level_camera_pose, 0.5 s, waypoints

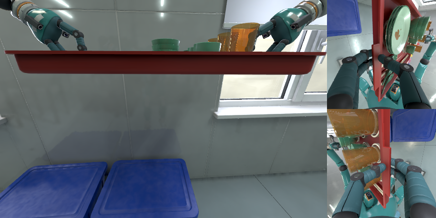R 244 -19 395, -78 62 -1, 62 78 -1, 0, tips 0 1 141, 12 19 147, -12 19 147. L -237 -19 405, 77 63 0, 63 -77 -1, 1, tips 0 0 142, 12 -18 147, -12 -17 146. Base. Head 0 21. Camera 957, 0 35 94, 100 0 0
R561495349422562499562578499000t500500500i500500500m500500500 L441495351577563500563423499001t500500500i500500500m500500500 B500500500 E500500

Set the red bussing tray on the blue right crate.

R561494348422563499563578499000t500512494i500469483m500469483 L441494351576564500564424499000t500486493i500533480m500530483 B583549519
